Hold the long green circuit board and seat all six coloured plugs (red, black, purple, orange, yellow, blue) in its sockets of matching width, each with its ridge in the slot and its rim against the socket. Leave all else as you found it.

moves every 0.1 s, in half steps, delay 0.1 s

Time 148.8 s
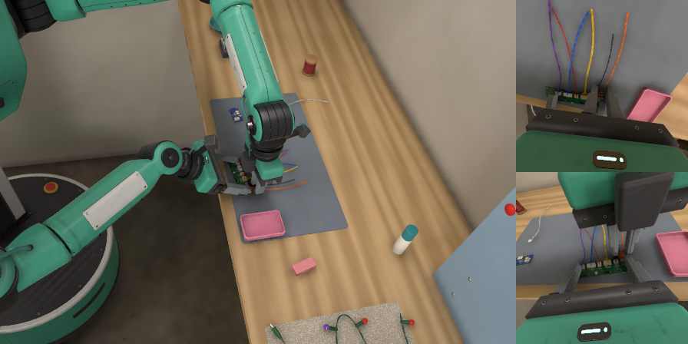C552 R515712415579553529535500406085e412679327 L526713407500600500536500407017e490633488

hold
L498500498500500500494
hold
L498500498500500500496
hold
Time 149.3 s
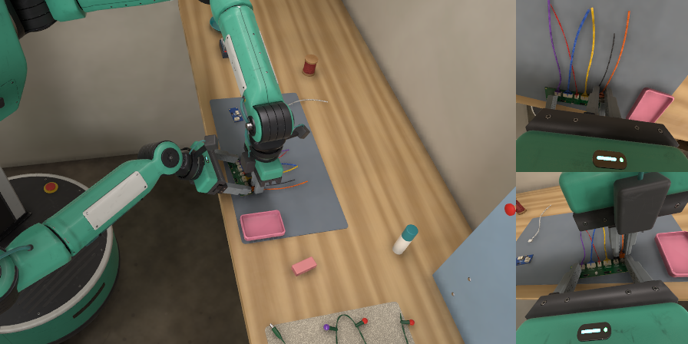C552 R515712415579553529535500406085e412679327 L526713407500600500536500407011e490633488

L500500500500500500497
L500500498500500500497
L500500498500500498497
L498500498500500498504
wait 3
L502498498
L503498495
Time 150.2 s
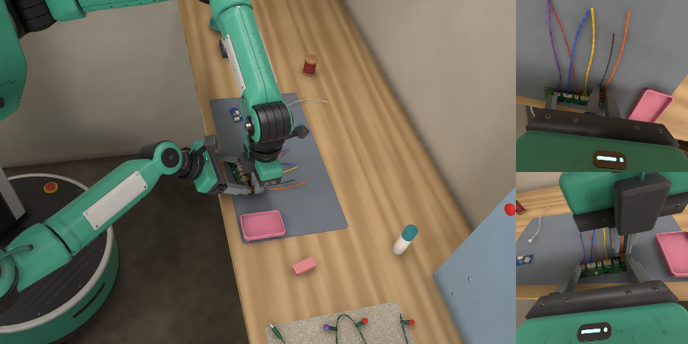C552 R515712415579553529535500406085e412679327 L526713407500600500536500407011e490632488

L505500493
L505500493
L501502494
L499502496
hold
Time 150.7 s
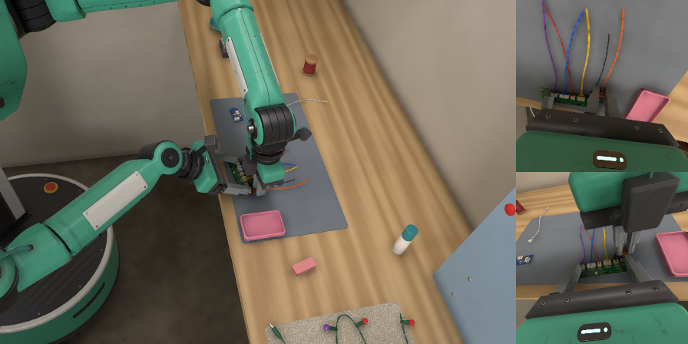C552 R515712415579553529535500406085e412679327 L527713405500600500536500407011e490633486

hold
L500498498498498500500
L499494496498496500500
L497488497500494500500
L495486495502492500500
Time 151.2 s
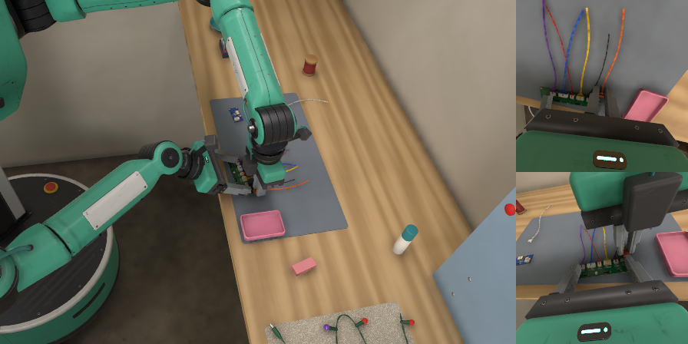C552 R515712415579553529535500406085e412679327 L527712405500600500538500408011e490633486

L493492495500492500500
L493498495500494500500
L493500497
L496500499
L499498504500504500500
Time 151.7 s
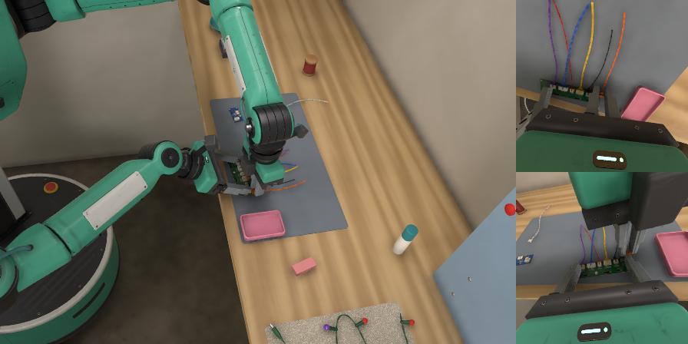C552 R515712415579553529535500406085e412679327 L526711404500600500542500409011e490632486

L500498508500508500500
L500502508500510500500
L499504506500508500500
L499504504500504500500
L498502502500502500500
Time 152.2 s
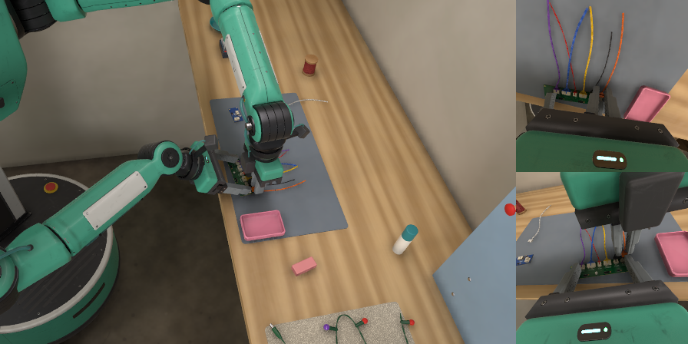C552 R515712415579553529535500406085e412679327 L526712406500600500536500407011e490632488

hold
hold
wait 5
L498500500499500504490
L498502502497500507500
hold
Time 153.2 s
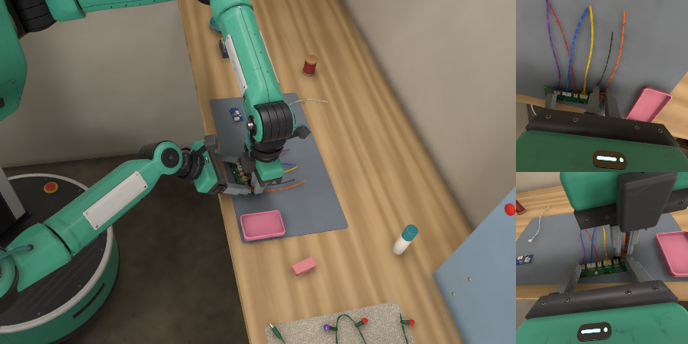C552 R515712415579553529535500406085e412679327 L526712406497600499536500407011e490633488

L498500500
hold
L498500498500500500510
L498500498500500500504
L498498498
hold
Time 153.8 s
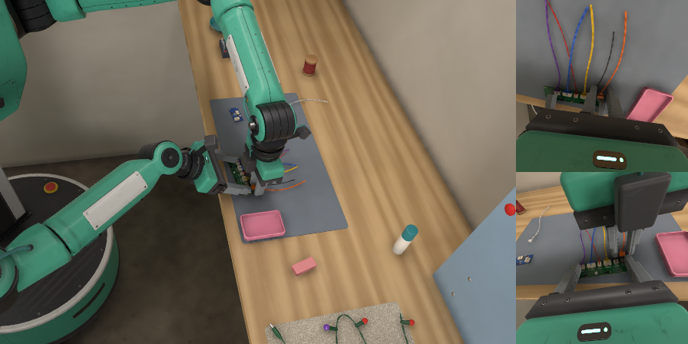C552 R515712415579553529535500406085e412679327 L526713406497600499536500407014e490634488

hold
hold
hold
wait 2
L498496500502500498500
L500492500501500496507
